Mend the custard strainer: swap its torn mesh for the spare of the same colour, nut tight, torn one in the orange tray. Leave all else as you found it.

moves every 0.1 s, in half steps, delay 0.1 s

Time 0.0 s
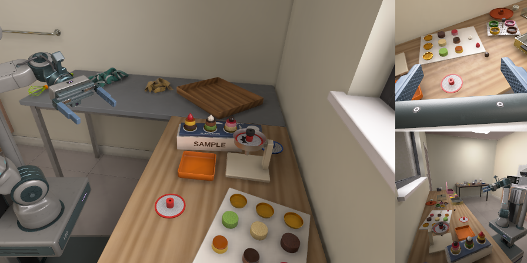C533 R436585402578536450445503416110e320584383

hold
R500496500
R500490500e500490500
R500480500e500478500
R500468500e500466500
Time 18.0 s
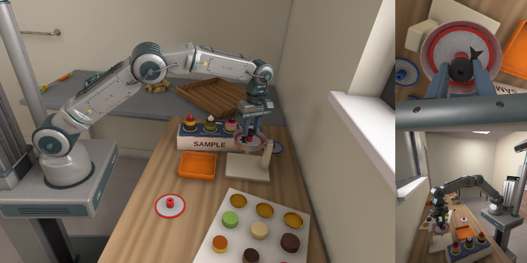C533 R556625443500600500406500467032e471556423

R499502503500388500500
R499502503500388500500
R499502503500394500500
R498502501500432500500
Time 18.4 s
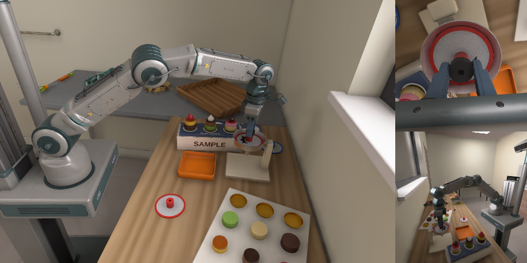C533 R556625443500600500469500405032e472557419

R498502501500474500500
hold
hold
R498502501500502500511
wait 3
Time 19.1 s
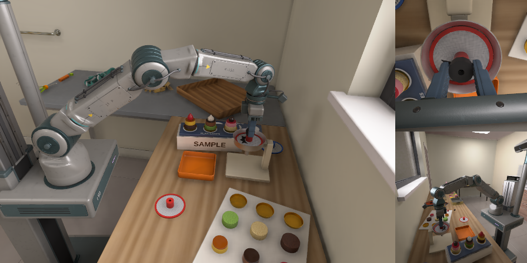C533 R556625443500600500489500401032e472557417

hold
hold
R500498500500508500500
R500498500500546500500
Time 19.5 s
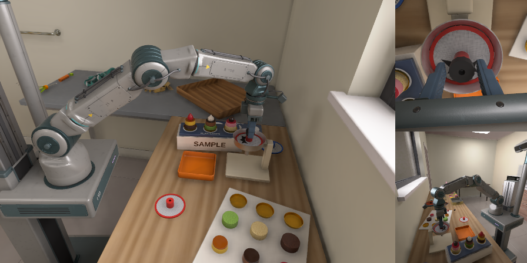C533 R556625444500600500489500401043e472557417

R500500500500588500500
R500500500500608500500
R502500499500612500500e494496527
R500498500500612500500
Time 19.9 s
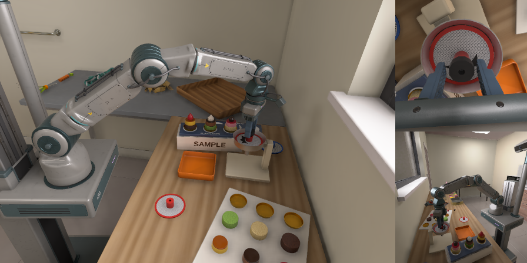C533 R556625444500600500441500420043e472557420

R500498500500612500500
R499500498500612500500
R499500498500614500500
R500500500500614500500
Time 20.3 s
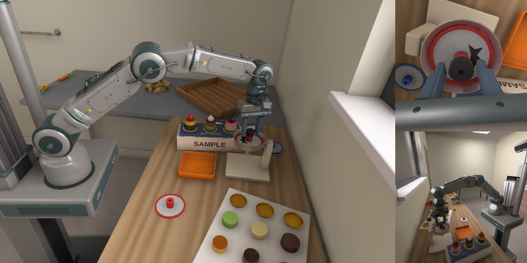C533 R556625443500600500401500488043e470556425

R500500500500612500500
R500500500500612500500
R500500500500612500500
R500500500500612500500
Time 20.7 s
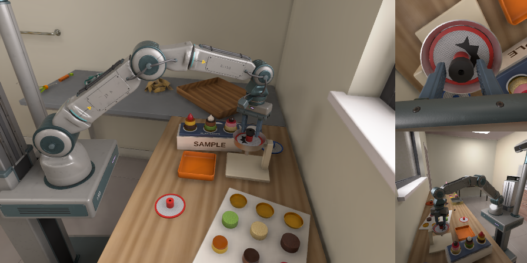C533 R556625443500600500424500565043e469556429

R500500500500612500500
R500500500500612500500
R500500500500612500500
R501500497500612500500
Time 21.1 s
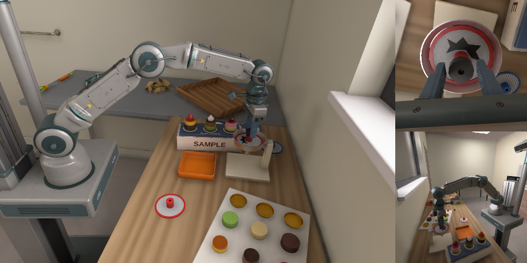C533 R556625444500600500496500600043e469556433

R499500498500612500500
R499500498500614500500
R500500500502614499500
R500500500502612499500
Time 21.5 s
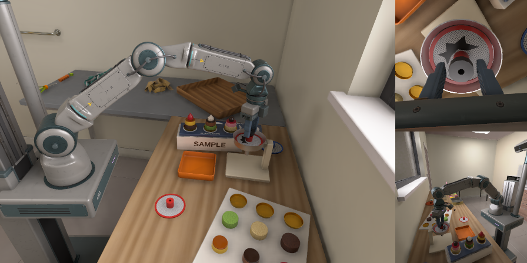C533 R556625443500600500571500571043e469557437

R500498500500612500500
R500500500500612500500
R500500500500612500500e499510527
R499500498500612500500
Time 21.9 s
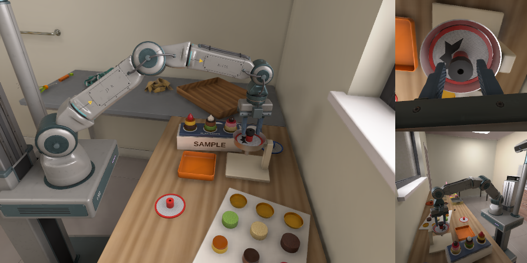C533 R556625443500600500600500506043e468558441

R500498500500612500500
R500500500500612500500
R502500499500606500500
R500500500499568498500
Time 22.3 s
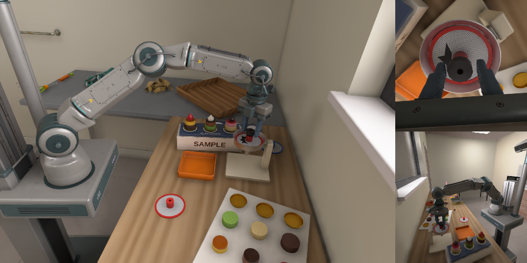C533 R556625443500600500565500424043e468561445

hold
R499500498500504500500
R500500500500500500460
R500500500500500500460
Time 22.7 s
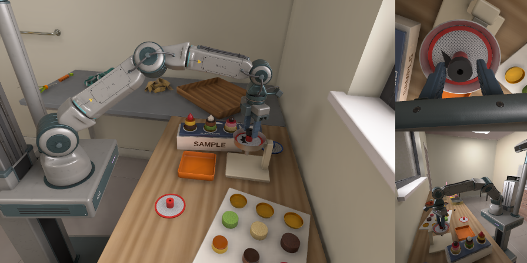C533 R556625443500600500540500408043e468561447

R499498498500498500468
hold
R500498500500492500500
R500498500500456500500
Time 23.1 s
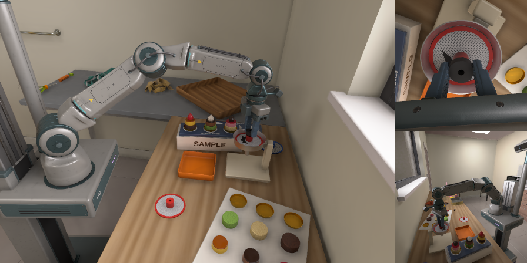C533 R556625443500600500540500408032e468561447

R500498500500414500500
R500500500500392500500
R500500500498388501500
R500500500498386501500
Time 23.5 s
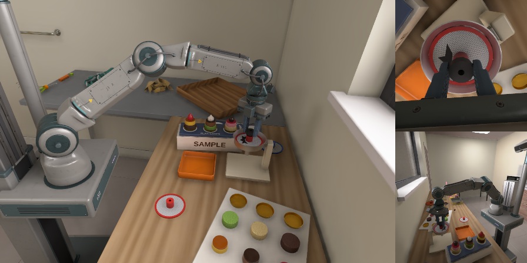C533 R556625443500600500580500440032e468560444

R499500498498386501500
R500500500500388500500
R500500500500388500500
R502500499500388500500
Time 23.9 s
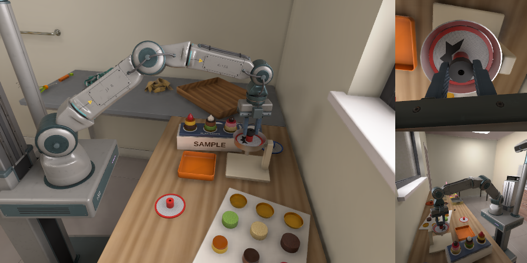C533 R556625443500600500598500519032e468558440

R502500499500388500500
R502500499500388500500e501498488
R502500499500386500500
R502500499500386500500
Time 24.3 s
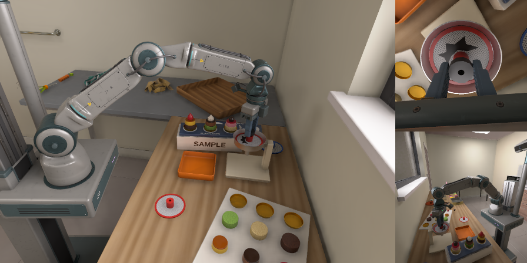C533 R556625443500600500553500585032e469557436

R502500499500388500500
R503500501500388500500
R501500502499388498500
R501500502500388500500
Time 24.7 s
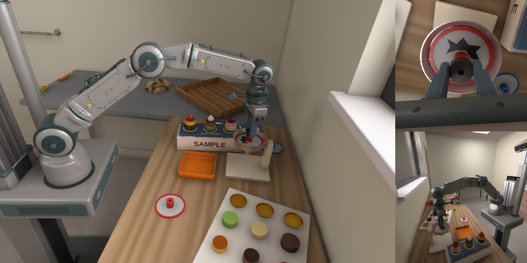C533 R556625443500600500474500597032e469556432

R501500502500388500500
R501500502500386500500
R501500502500386500500
R501500502500388500500
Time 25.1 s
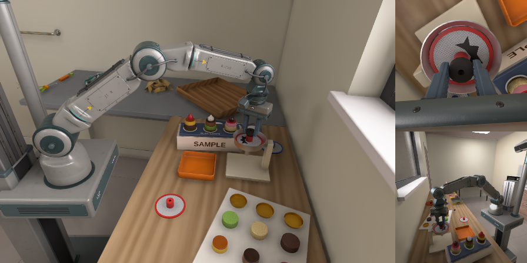C533 R556625443500600500412500547032e470556428

R501500502500388500500
R501500502500388500500
R501500502500388500500
R499500503502388499500
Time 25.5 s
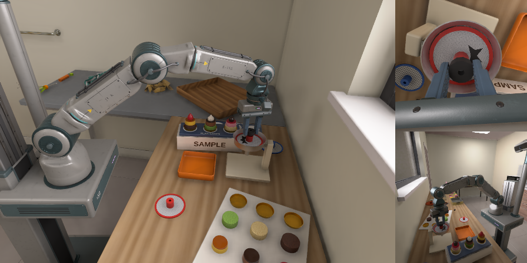C533 R556625443500600500406500467032e471556424

R499500503502386499500
R499500503500386500500
R499500503500394500500
R499500503500434500500
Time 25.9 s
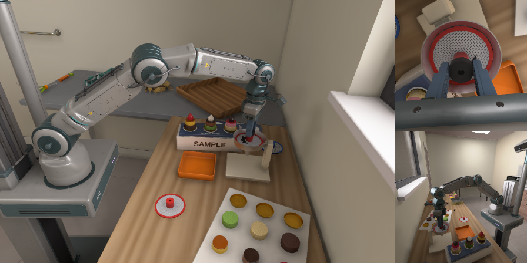C533 R556625443500600500460500408032e472557419

R499500503500476500500
hold
hold
R499500503500500500511
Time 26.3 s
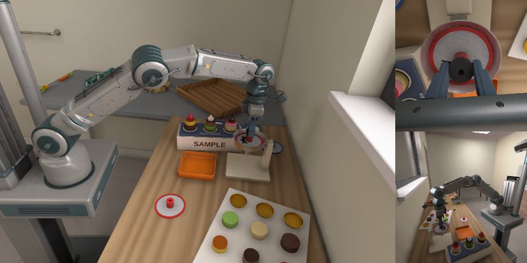C533 R556625443500600500489500401032e472557418

hold
hold
hold
R499500498500508500500
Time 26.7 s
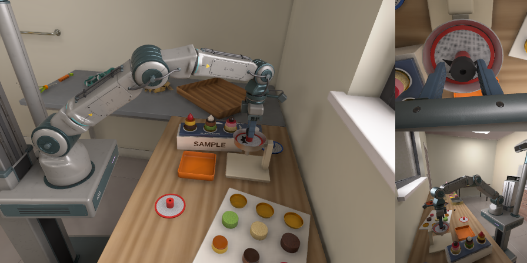C533 R556625444500600500489500401043e472557418

R499500498500546500500
R500500500500588500500
R500500500500608500500
R500500500500612500500
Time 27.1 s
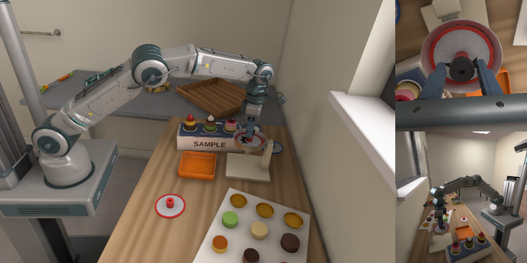C533 R556625443500600500458500409043e472557419

R499500498500612500500
R500500500500612500500
R500500500500612500500
R500500500500614500500
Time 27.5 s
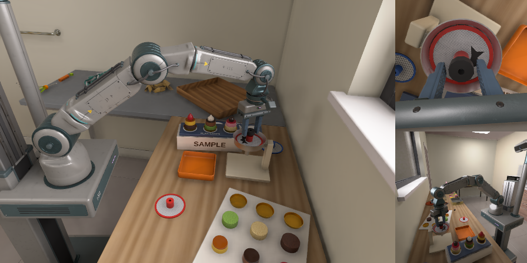C533 R556625443500600500405500469043e471556423

R501500497500614500500e494500527
R499500498500612500500
R500498500500612500500
R500498500500612500500
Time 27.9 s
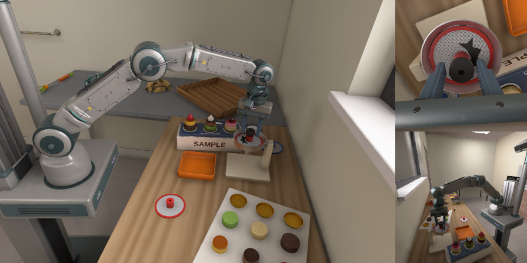C533 R556625443500600500413500549043e470556428

R500500500500612500500
R500500500500612500500
R499500498500612500500
R499500498500612500500
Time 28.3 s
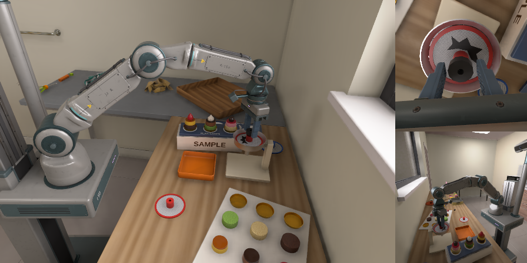C533 R556625443500600500476500597043e469556432

R500500500500612500500
R500500500500612500500
R500500500500612500500
R500500500500614500500
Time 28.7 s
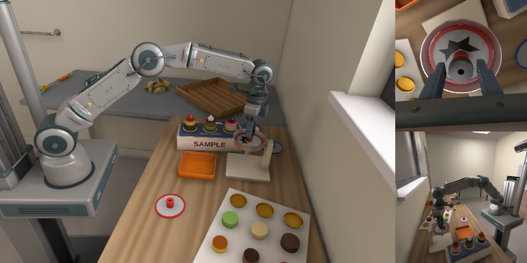C533 R556625443500600500554500584043e469557436

R502500499500614500500
R501500497500612500500
R499500498500612500500
R498498501499612498500
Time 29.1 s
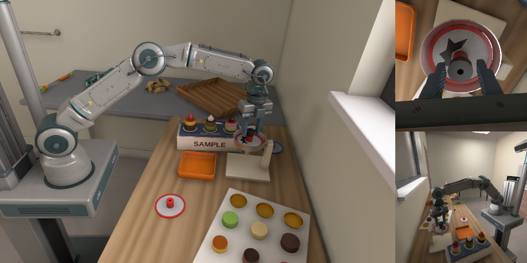C533 R556625443500600500599500517043e469558440

R500498500499612498500
R500500500500612500500
R502500499502612499500
R500500500500606500500e499512522
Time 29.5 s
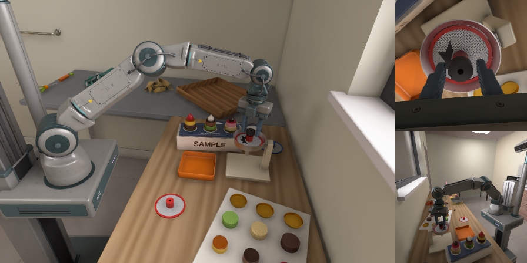C533 R556625443500600500579500439043e468560444

R500500500500568500500
hold
R501500497
R499498498500500500460
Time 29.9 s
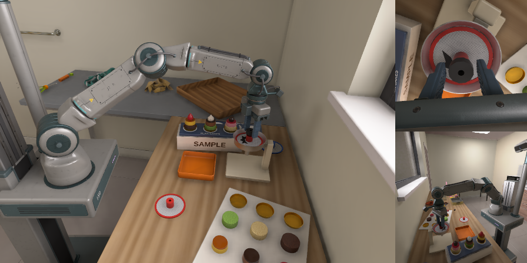C533 R556625443500600500540500408043e469561447

R500500500500500500460
R500500500500500500460
hold
R500500500499492498500
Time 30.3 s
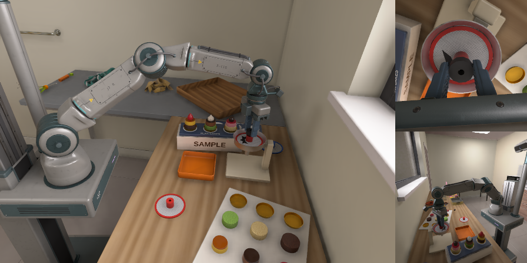C533 R556625443500600500540500408032e469561447

R500500500499454498500
R500500500500412500500
R499500498500392500500
R499500498500388500500
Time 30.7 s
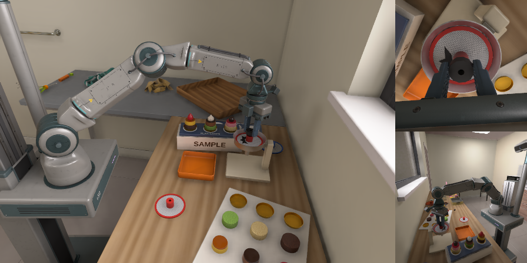C533 R556625443500600500567500426032e468560445

R499500498500388500500
R502500499500388500500
R502500499500388500500
R502500499500388500500
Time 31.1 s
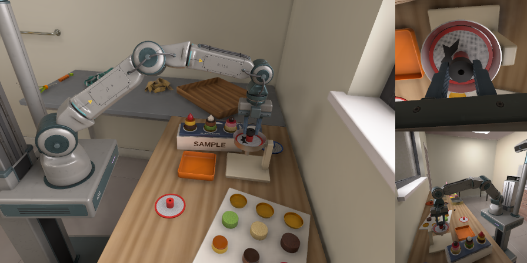C533 R556625443500600500600500498032e469558441

R502502499500386500500
R502502499499386498500
R502502499500388500500
R502502499500388500500e501500488
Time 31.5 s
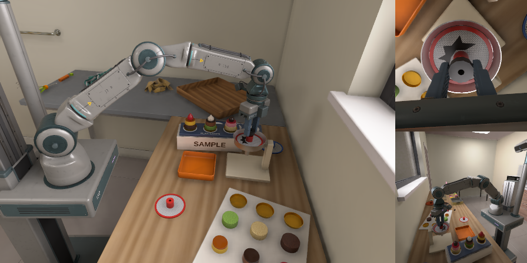C533 R556624443500600500569500572032e469557437

R502502499499388498500
R502502499500388500500
R502502499500388500500
R503502501500386500500
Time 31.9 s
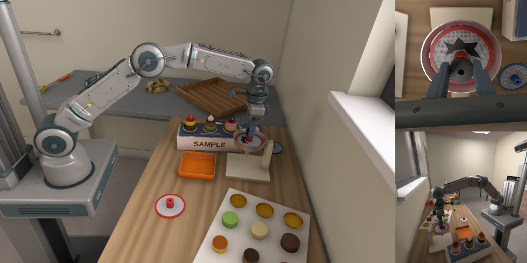C533 R556624443500600500495500600032e469556433

R503502501500386500500
R503502501500388500500
R501502502500388500500
R501502502500388500500
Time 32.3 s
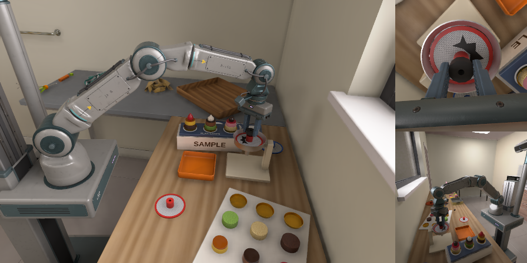C533 R556624443500600500423500564032e470556429

R501502502500388500500
R501502502500386500500
R501502502500386500500
R501502502500388500500
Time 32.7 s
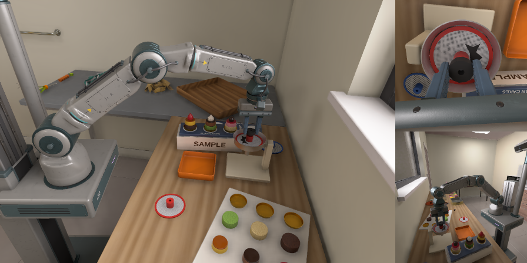C533 R556624443500600500400500497032e471556425

R501502502500388500500
R501502502500388500500
R501502502500388500500
R499502503500394500500
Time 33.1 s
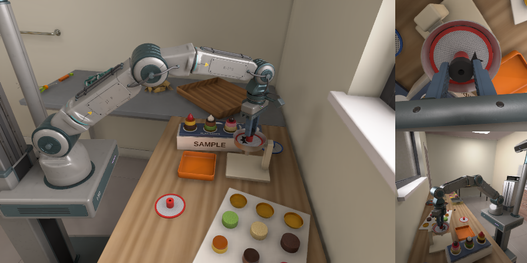C533 R556624443500600500442500419032e472557420

R499502503500432500500
R499502503500474500500
hold
hold
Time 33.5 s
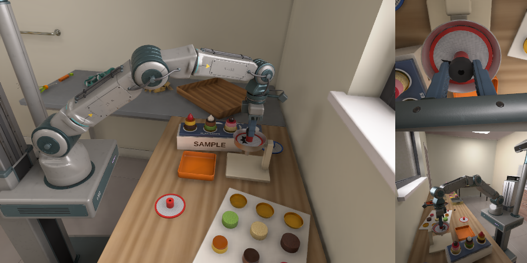C533 R556624443500600500489500401032e472557418

R499502503500502500511
hold
hold
R499500498500500500500
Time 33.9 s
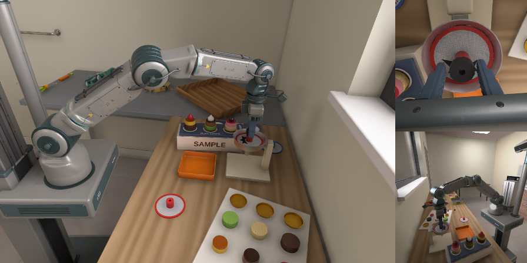C533 R556625443500600500489500401043e472557418

R499500498500508500500
R500500500500544500500
R500498500500584500500
R500498500500606500500
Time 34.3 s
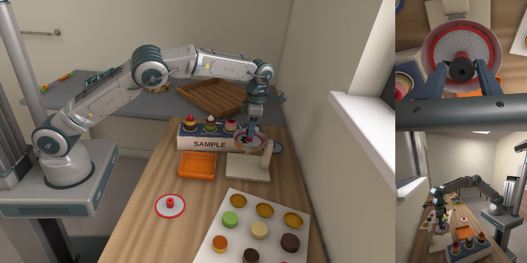C533 R556625443500600500476500403043e472557419

R502500499500610500500
R502500499500610500500
R499500498500610500500
R499498498500610500500
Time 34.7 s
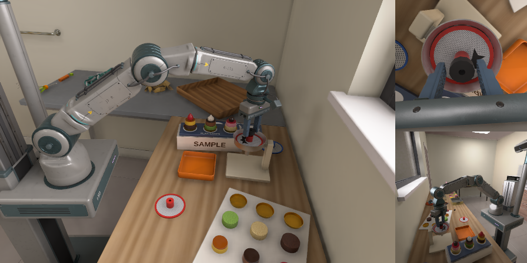C533 R556625443500600500415500448043e471557422

R500500500500610500500
R500500500500610500500
R500500500500610500500
R499500498500610500500e496500526
